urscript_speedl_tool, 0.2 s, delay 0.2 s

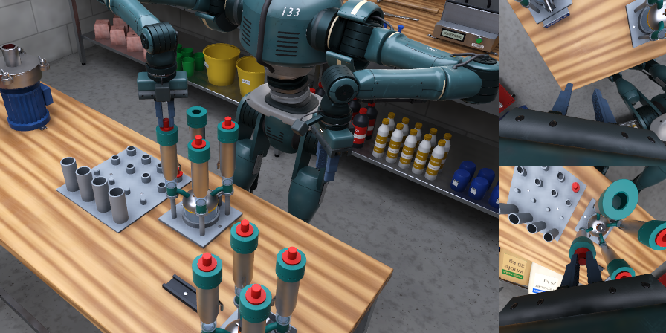R -177 627 982, 1 100 -1, 99 -1 13, 14. L 191 642 831, 0 100 0, -27 0 96, 38. Base. Camera 949, 2 61 79, 100 -4 0

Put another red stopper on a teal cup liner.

speedl(in_tool([0.000, 0.000, -0.023, 0.00, 0.00, 0.00]), a=5) # right
rq_move(255) # right
speedl(in_tool([0.000, 0.000, 0.000, 0.00, 0.00, 0.00]), a=5) # left
rq_move(167) # left
set_base([0.000, 0.000, 0.00])
